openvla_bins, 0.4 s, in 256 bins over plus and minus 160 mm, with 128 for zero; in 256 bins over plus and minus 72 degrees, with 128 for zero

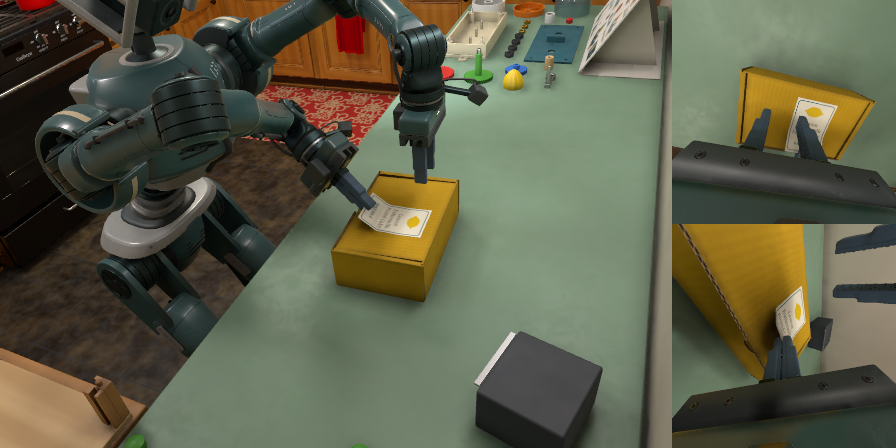R 52 -35 979, 69 72 -13, 45 -56 -70, 0. L 150 -93 960, 12 79 60, -38 59 -71, 36. Base. Camera 675, -12 -79 -61

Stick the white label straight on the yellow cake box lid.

128 128 128 128 128 128 1 112 173 109 128 128 128 84 128 128 128
